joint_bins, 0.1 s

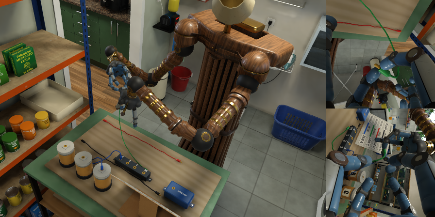R joints 91 29 -52 124 108 -97 2, 504 -340 376, 38 88 -28, 73 -10 68, 56, tips 0 -38 178, 37 0 179, 0 38 179, -37 0 178. L joints 12 72 -68 98 89 -91 -113, 572 -195 334, -18 -42 -89, 96 -28 -7, 8, tips 0 12 162, 116 0 177, 0 -15 162, -116 0 177. Torso joints 440. Base. Camera 1339 731 1364, -58 -50 -65, -71 69 11

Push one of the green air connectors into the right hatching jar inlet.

128 128 128 128 128 128 128 73 128 128 128 128 128 128 128 128 128 128 128 128 129 126 127 128 128 129 116 0 128 128 128 128 128 128 128 128 128 128 128 128 128 128 128 128
